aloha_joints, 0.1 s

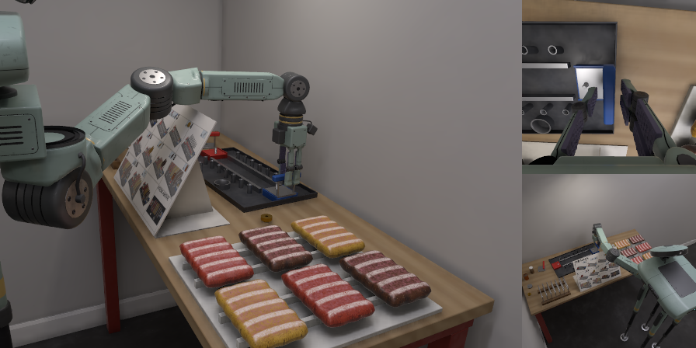R joints -51 112 103 62 65 89 -14, 828 217 68, 0 0 -100, 10 -99 0, 36. Torso joints 611. Base. Camera 208 -838 505, 43 84 -34, 90 -44 5
[-0.882, 1.948, 1.805, 1.081, 1.129, 1.553, -0.252, 0.30, 0.611, 0.000, 0.000, 0.000]

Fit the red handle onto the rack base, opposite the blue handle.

[-0.879, 1.962, 1.797, 1.066, 1.121, 1.572, -0.246, 0.30, 0.612, 0.000, 0.000, 0.000]
